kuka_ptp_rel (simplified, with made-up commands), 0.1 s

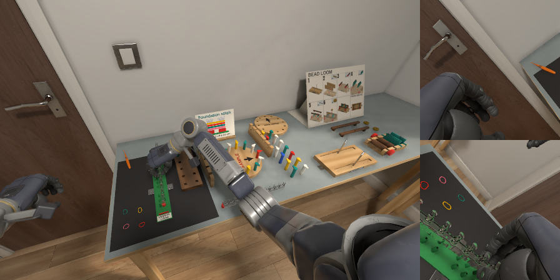R joints 3 50 -26 63 61 -83 -72, 573 22 70, 19 15 -97, -8 99 14, 6, tips 15 35 124, 21 56 125, 4 55 125, -12 54 121, -28 52 109. L joints 75 44 -65 124 34 -76 20, 489 287 171, 34 0 -94, -94 0 -34, 21, tips 15 -29 124, 21 -65 126, 4 -65 126, -12 -65 122, -27 -67 109. Torso joints 468. Base. Camera 114 -26 598, 72 -24 -65, -32 -95 0

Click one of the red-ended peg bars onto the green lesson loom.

R: PTP_REL {A1 -0.62, A2 0.26, A3 -1.21, A4 0.41, A5 -2.33, A6 -0.03, A7 2.04}
R: GRIP(0.0)
L: PTP_REL {A1 -0.05, A2 0.02, A3 0.00, A4 0.01, A5 -0.04, A6 -0.03, A7 0.05}
L: GRIP(20.9)
